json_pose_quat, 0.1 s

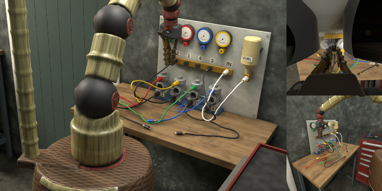R 755 -141 213, 11 -4 -99, -38 -92 0, 13. Base. Camera -915 -298 746, 91 15 -39, 18 -98 3
{"arm": {"position": [0.755, -0.141, 0.213], "rotation": [0.010, 0.979, -0.194, 0.058], "gripper": 0.013}, "base": [0.000, 0.000, 0.000]}

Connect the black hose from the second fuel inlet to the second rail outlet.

{"arm": {"position": [0.768, -0.146, 0.216], "rotation": [0.015, 0.979, -0.191, 0.076], "gripper": 0.000}}
